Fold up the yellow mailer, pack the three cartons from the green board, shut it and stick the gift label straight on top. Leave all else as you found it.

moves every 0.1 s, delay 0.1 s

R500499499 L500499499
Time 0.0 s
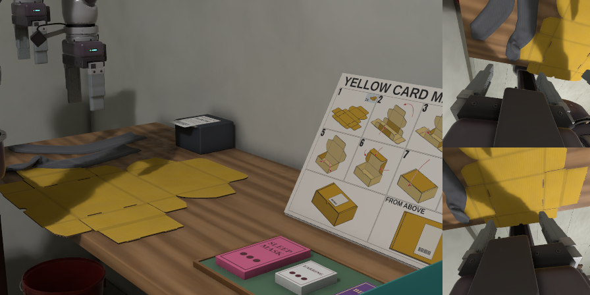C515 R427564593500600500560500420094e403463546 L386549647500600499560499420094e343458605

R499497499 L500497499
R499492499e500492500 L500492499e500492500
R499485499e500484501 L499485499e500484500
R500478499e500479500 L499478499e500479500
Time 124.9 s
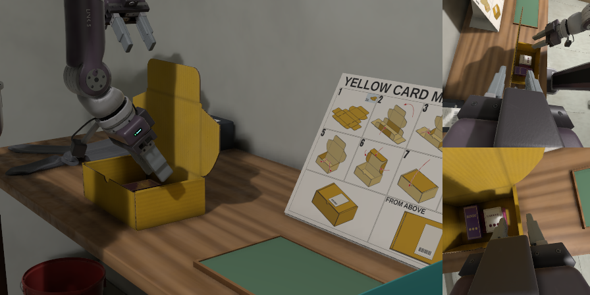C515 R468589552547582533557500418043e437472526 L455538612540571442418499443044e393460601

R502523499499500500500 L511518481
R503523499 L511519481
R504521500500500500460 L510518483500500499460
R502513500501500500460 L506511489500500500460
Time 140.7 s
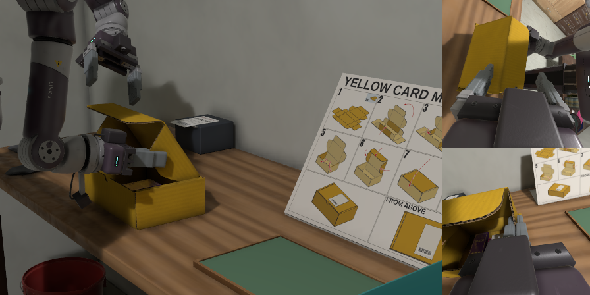C515 R470581555581521555556500417006e426502535 L445557586512563423427453450094e401471599

L521528478
L509517484
L502507491
L499503495
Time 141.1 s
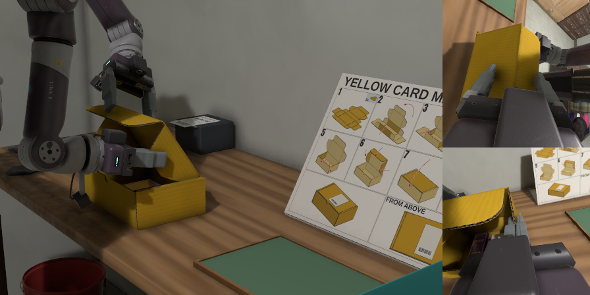C515 R470581555581521555556500417006e426502535 L452567578514563423426455450084e408479595

hold
hold
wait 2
R500499500500500500522
hold
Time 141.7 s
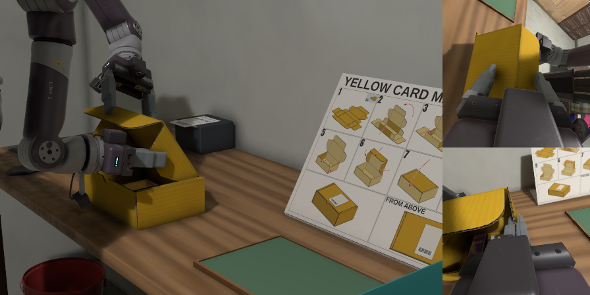C515 R470581555581521555556500417006e426502535 L452567577514563423426455450084e408479595

hold
hold
R493498494501499500505
R479494484501497500500
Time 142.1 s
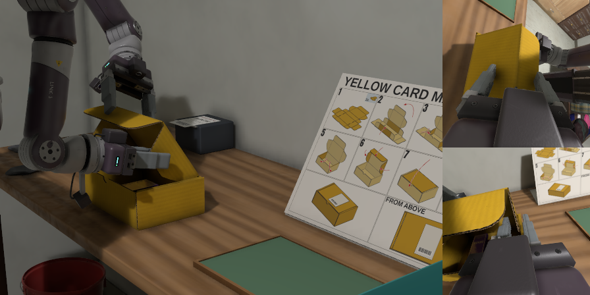C515 R470581555581521555556500417028e426502535 L452567577514563423426455450084e408479595

R475491478500492500505
R488494482499483499500
R501498487500476500504e571504456
R507499488501474501500e582499432 Le501502500
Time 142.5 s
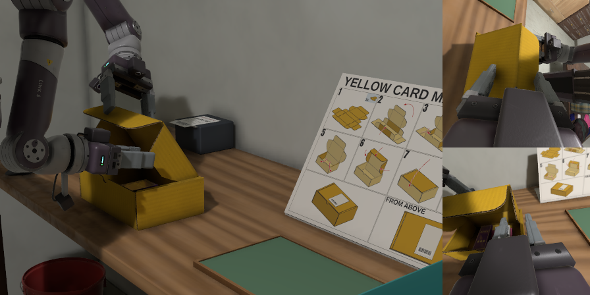C515 R462579548573522565567500426038e428502532 L451567578514563423426455450084e408479595

R507496488501473500500
R505494488501472500507
R506494489500469500500
R510495491497465499513
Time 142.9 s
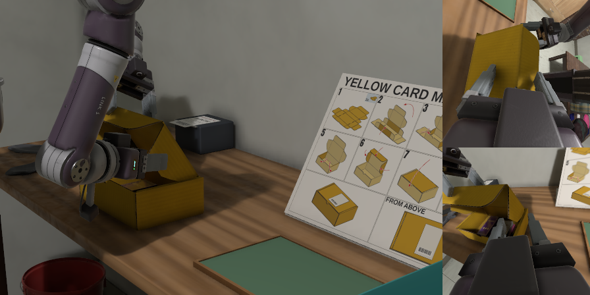C515 R465578544543522587590501456049e458501503 L452568577514563423426455450084e408479595

R518497500490465498500 L497502499502500497500
R526498512483468496513 L496504497503500495500
R531497521478470495500 L494506497504500494500
R532496524477471494514 L493506497504500494500
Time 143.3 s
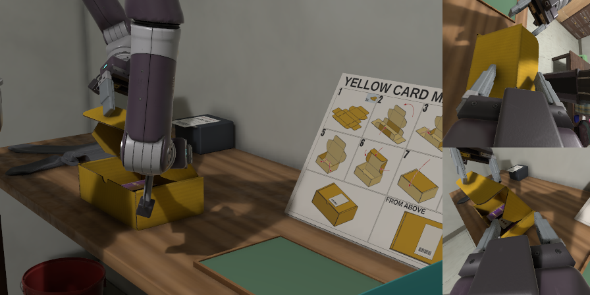C515 R473577545498534594600497504075e469489489 L452568577517564425425459448084e407478594

R534496524477472494500 L493505496504500494500
R533497524479474494505 L494505496504500495500
R528502530483480495500 L494506496504500495500
R521508537489487497500 L494506496504500495500
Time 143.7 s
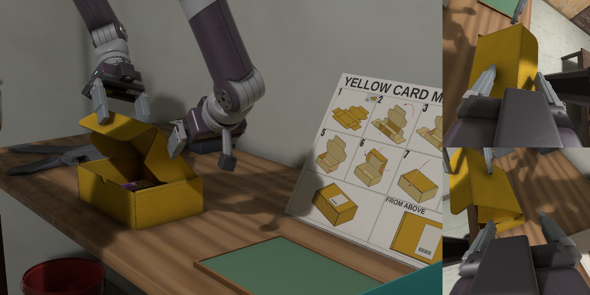C515 R487576556466563570589497546094e472482501 L449571575523567429421470446084e405475593

R514513544494494498500 L494506497504500494500
R508517549 L494506497503500495500
R502520550 L495504497502501497500
R495522547
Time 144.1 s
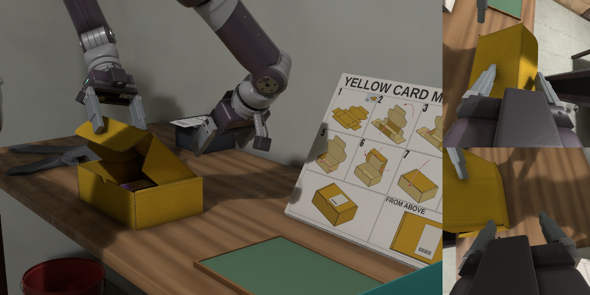C515 R495581574459572557582501558094e473496514 L447574574529569434420480444084e403474592

R484525543
R475528540
R471530539
R471529536
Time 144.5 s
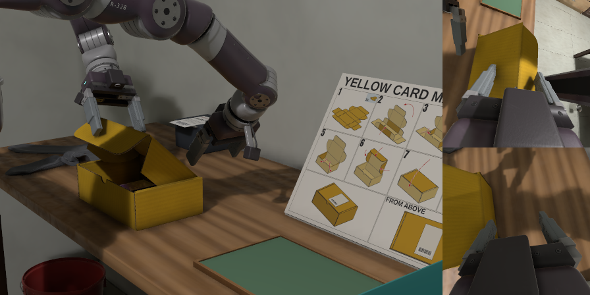C515 R489592594460572557582501557094e468513524 L447574574529569434419481444084e403474591

R478518521
R486507503
R493501496
hold
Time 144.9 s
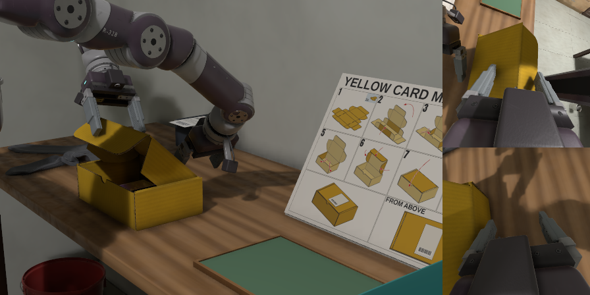C515 R481600604460572557582500557094e462523529 L447574574529569434419481445084e403474591

hold
hold
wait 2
R498499498
R498499497
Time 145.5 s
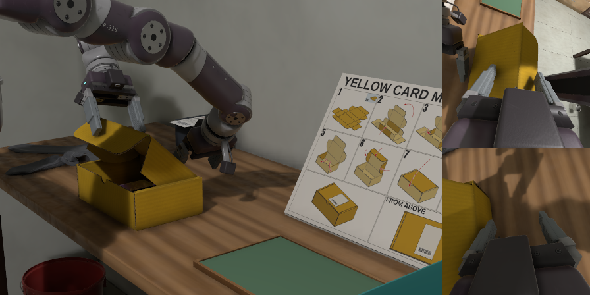C515 R480600603460571558582500557094e462522529 L447574574529569434419481445084e403474591

R499499498
hold
hold
R496498499501498500500 L497501496502497496496
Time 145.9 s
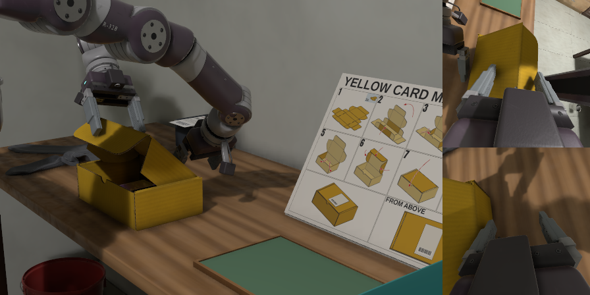C515 R480601603460571558582500557094e462522529 L447574574529569434419481445084e403474592

R494498499500497500500 L495503494505496492489
R492499499500497500500 L495505495508497489500
R493499499500498500500 L497506497510498488491
R495499498500499500500 L500506500511499486500
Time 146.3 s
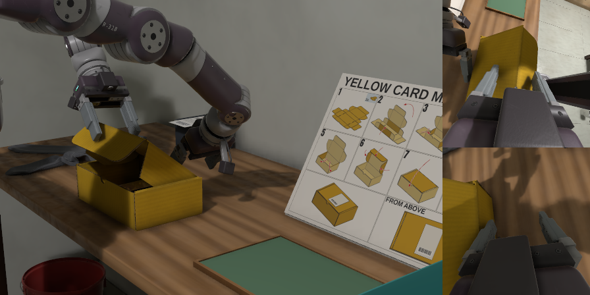C515 R478601603458571556580500560094e462522530 L446576572539570440420494440073e400472590

L501506501511500486490e489505492
R499499499 L502505501511500485500
L502503501510500485497
L501505500510500487500
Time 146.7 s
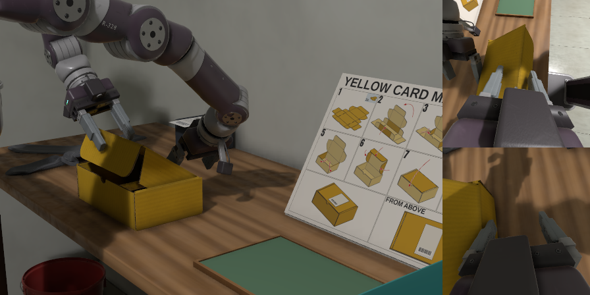C515 R477601603457571556580500560094e462521530 L446578573554569452422520441055e396474586

L500508499509500489500
L499509498507500490500
L498509498506499491500
L497509497506499492500
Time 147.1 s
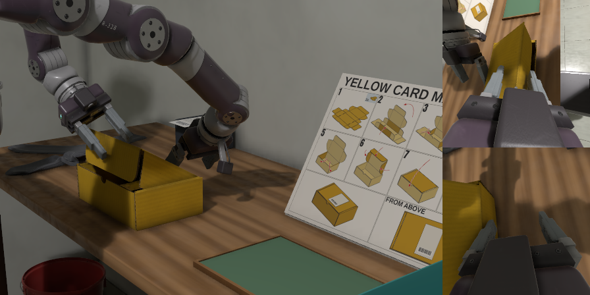C515 R477600603458571556580500560094e462521530 L445582572565564460427540445052e393478584

L496509496505500494500
L496506496500500500500
L496503497495500507503
L496501497492500512500
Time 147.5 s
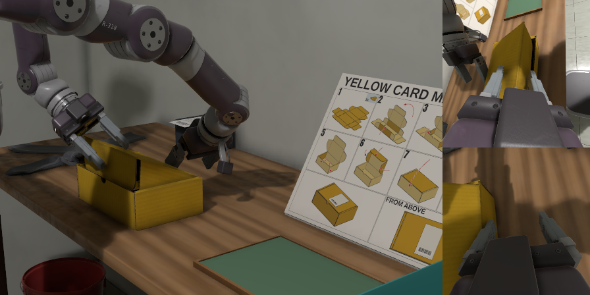C515 R477600603457571556580500560094e462521530 L444585571570561464430548447053e392482583

L496500497490500515503
L495502496489500516500
L495504495488500516507
L494506495489500515500
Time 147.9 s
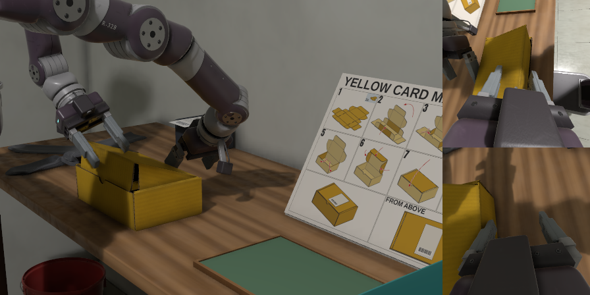C515 R477601603457571556580500560094e462521530 L443585570558568455423526442059e395479586

L492508495491500514504
L493510495493500510500
L495511495495501506500
L497510497498500503500
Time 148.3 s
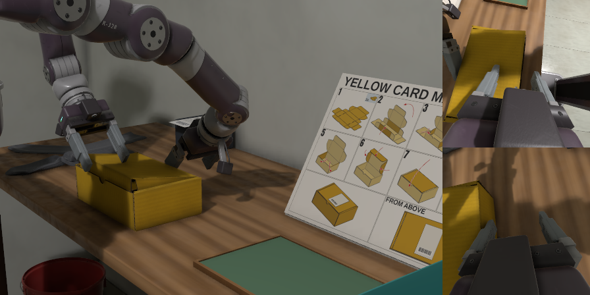C515 R477601603458571556580500560094e462521530 L441589569545570445421503439070e400481589

L498509498
hold
hold
L499500499
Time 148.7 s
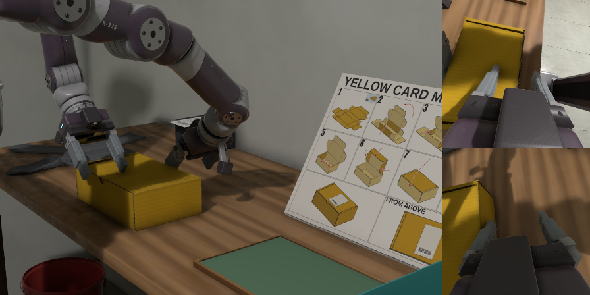C515 R477601603457571556580500560094e462521530 L440592568543570444420500439070e401485590

hold
R500495499500499500494 L499498499
R503475500 L498488499
R506453499500499500487 L496475502501499499495
R506442492 L493463515505499494500
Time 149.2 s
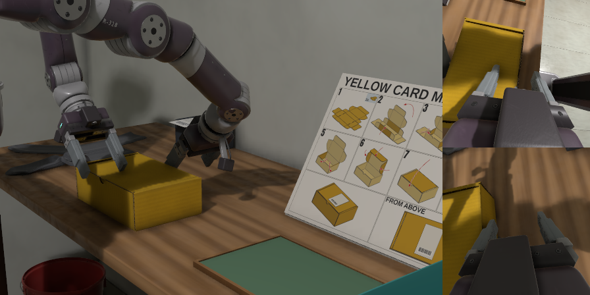C515 R478596603457571556579500561088e462517530 L440591568543571444421500439070e401483590

R505440483500500500488 L492456528510499489490
R504441477 L492454535512499486500
R504444472500499500484 L493454537513498485486
R503451465 L496456540513498485500
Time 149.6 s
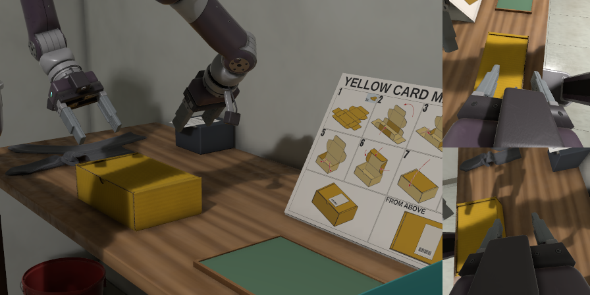C515 R481572597458571556580500560065e463492526 L436573579554570454423519439070e389467589

R501457457499499501484 L500460543513499486496
R499461452 L505466546513499485500
R499462450499499501484 L510470551514498484497
R498463449 L512472554514498484500
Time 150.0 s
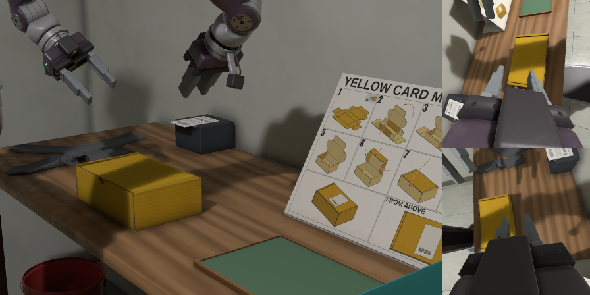C515 R482553580458571556580499560033e462471515 L436556597570564469432547443052e377458589

R498463449499499500484 L513474555514498484497
R499463449 L514474555515498484500
R499466452 L514474555515498483497
R498479469 L513473555515497483500
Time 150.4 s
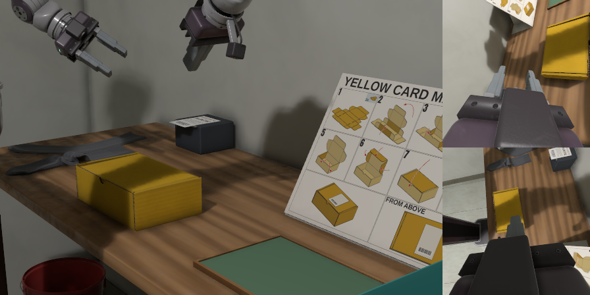C515 R481537559458571556580499560000e457455500 L441545621584551483447572455046e373460594

R498492488e499495495 L513473556515497483497e498520517
Re502499501 L513473556515497483500e499523519
Re502499501 L512473555514497483497e501524521
L512472555515497483500
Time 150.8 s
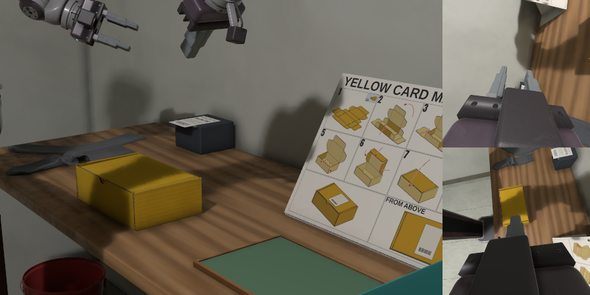C515 R481531551457571556579500561000e455451496 L447534645595532494468590472040e373468602

L511472554515497483497
L511472553514497483500
L510474549514497484500
L506483530509498490500
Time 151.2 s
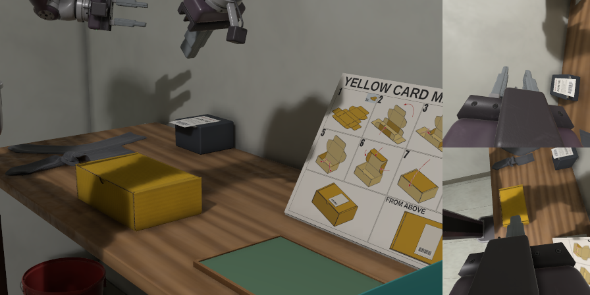C515 R481531551457571556579500561000e455450496 L452522669600509501491599492034e374481613

L501493510
hold
hold
L500499498500499499500
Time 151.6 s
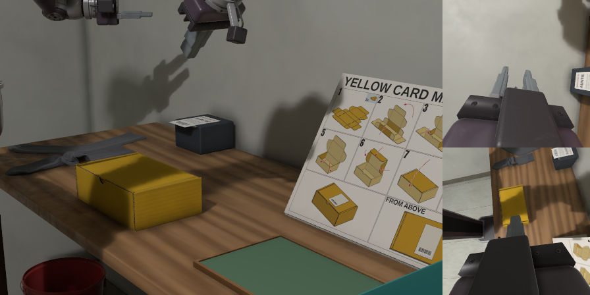C515 R481531551457571555579500561000e455450496 L453518677600501503499600499034e375487617

hold
R501500500
hold
R500499499
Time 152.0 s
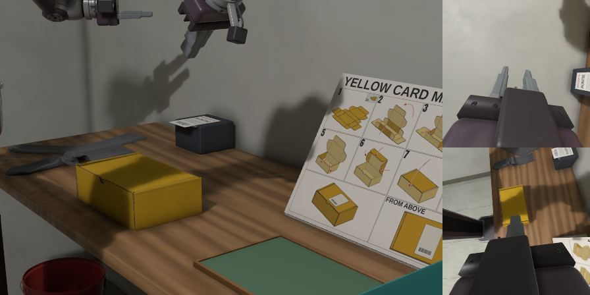C515 R481532551457571555579500561000e455451496 L454518677600500503500600499034e375487617

L499498498
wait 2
R500501499 L500500499
R500504499 L500504499
R500509499e500515500 L499509498e500512500
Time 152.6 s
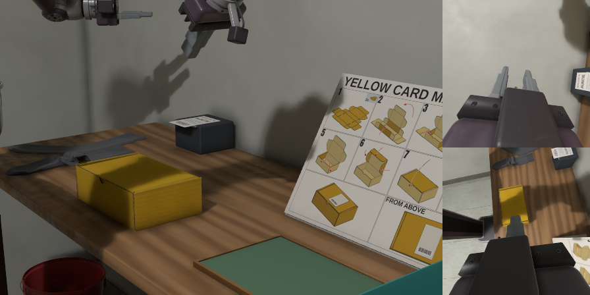C515 R481532551457571555579500561000e456451496 L454518677600500503500600499034e375487617

R499515499e498522499 L499514498e500518500
R499519498e499524500 L499519499e500522500
R499523498e502525501 L500522499e501525501
R500527499e503527501 L500527499e501528501
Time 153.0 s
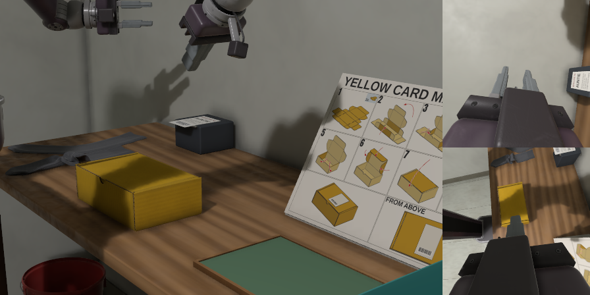C515 R481538551457571555579500561000e455458496 L453525677600500503500600499034e375494617

R500528499e503527502 L500527498e501528501
R499523499e502524501 L499522499e500524501
R499523498e502524501 L499522499e501524501
R499522498e502523501 L499521498e501523501
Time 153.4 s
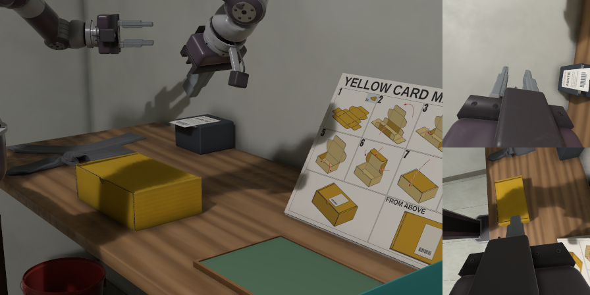C515 R482550551457571555579500561000e456469496 L454537677600500503500600499034e375505617

R499520499e501522501 L500519498e501522500
R500519499e501522501 L500518499e501521500
R500520499e501523501 L499519499e500522501
R499520499e501523500 L499520499e500522500
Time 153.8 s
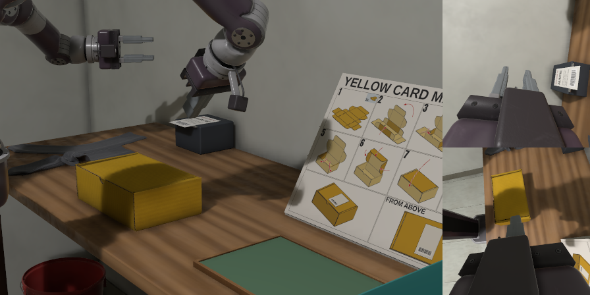C515 R481560551457571555579500561000e456479496 L454546677600500503500600499034e375514617

R499521499e501523501 L499521498e501524500
R499520499e501523501 L500520498e501523500
R500521499e502523501 L500520499e501523501
R500521499e502523501 L500521499e501523501
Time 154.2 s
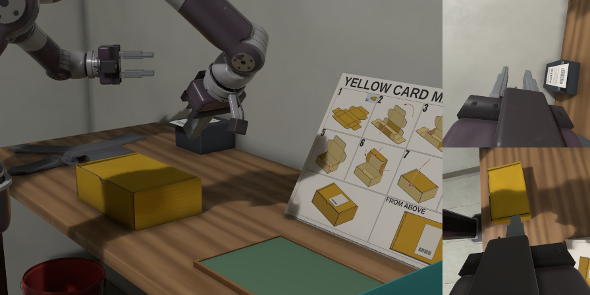C515 R481569551457571555579500561000e456488496 L454555677600500503500600499034e375524617

R500520499e501522500 L499519499e500522501
R499519498e501522500 L499519499e500521500
R499518498e500521500 L499517498e500520500
R499514499e499519500 L500513498e500518499
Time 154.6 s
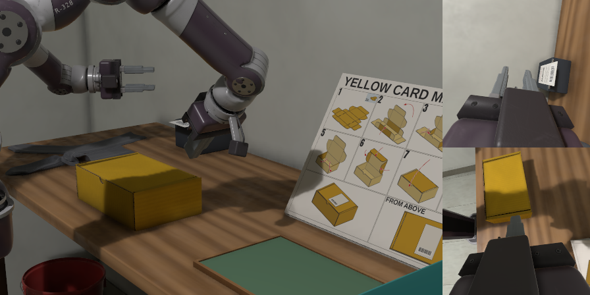C515 R481579551457571555579500561000e456497496 L454565677600500503500600499034e375533617

R500508499e500513500 L500508499
hold
R499500499
hold
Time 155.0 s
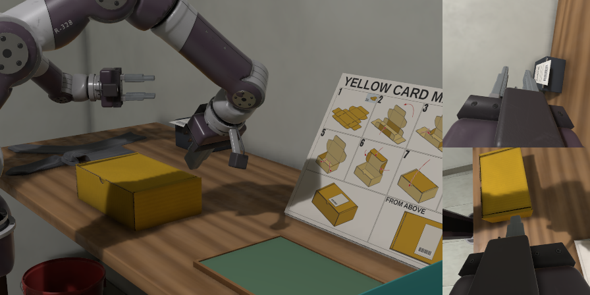C515 R482583551457571555579500561000e455503496 L454569677600500503500600499034e375538617

hold
hold
L503515496
L506530494501500500500
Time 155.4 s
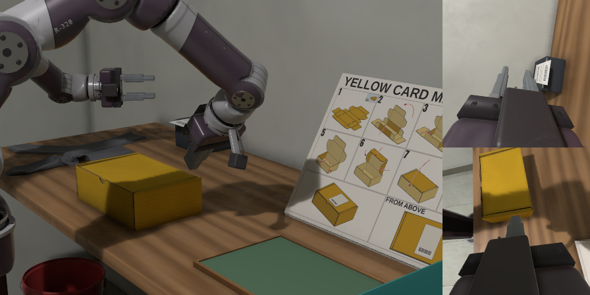C515 R481583551457571555579500561000e455502496 L454570677600500504500600500034e375538617

L508536494
L508535495
L509535495
L510531497500500500496
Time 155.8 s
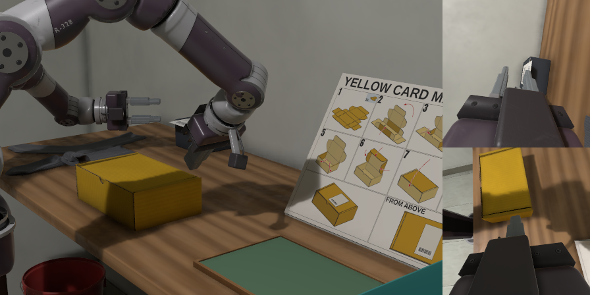C515 R481583551457571555579500561000e455502496 L457586675600500503500600500034e378548618

L516522504
L521511511
L517504511
L510500507
